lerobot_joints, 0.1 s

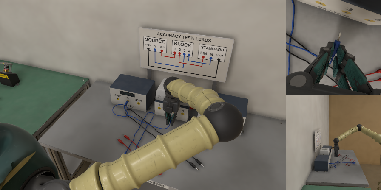R joints 121 47 45 101 -71 -67 38, 757 -319 67, -1 0 -100, 4 -100 0, 11. Torso joints 640. Base. Camera -143 -604 975, 71 35 -61, 42 -91 -4
{"j1.pos": 121.3, "j2.pos": 47.3, "j3.pos": 44.8, "j4.pos": 100.6, "j5.pos": -71.5, "j6.pos": -67.1, "j7.pos": 38.4, "grip.pos": 10, "t1.pos": 639.8, "forward.pos": 0.0, "left.pos": 0.0, "turn_left.pos": 0.0}

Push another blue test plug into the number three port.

{"j1.pos": 121.2, "j2.pos": 47.1, "j3.pos": 44.8, "j4.pos": 100.3, "j5.pos": -71.5, "j6.pos": -66.9, "j7.pos": 38.2, "grip.pos": 0, "t1.pos": 639.8, "forward.pos": -0.1, "left.pos": 0.0, "turn_left.pos": 0.0}
